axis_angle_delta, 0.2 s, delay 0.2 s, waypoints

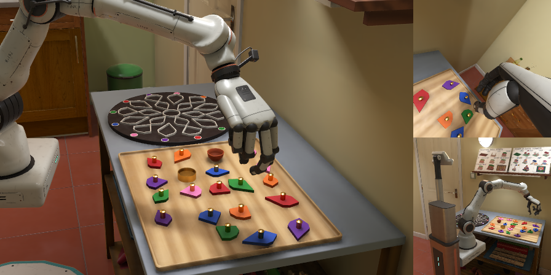R 710 -306 200, 0 1 -100, 52 -85 -1, 28, tips 21 42 176, 34 91 178, 9 91 178, -14 58 94, -31 56 85. Base. Camera 508 -1400 789, 8 90 -43, 100 -8 2

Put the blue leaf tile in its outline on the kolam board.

position: 2.0 -3.2 -6.0; rotation: -0.11 -0.06 -0.99 6.7; gripper: 2.8; thumb: 0.0 -0.1 0.0; index: 0.0 0.0 0.0; middle: 0.0 0.0 0.0; ring: 0.0 -0.1 0.0; little: 0.0 0.0 0.0
base: 0.0 0.0 0.0
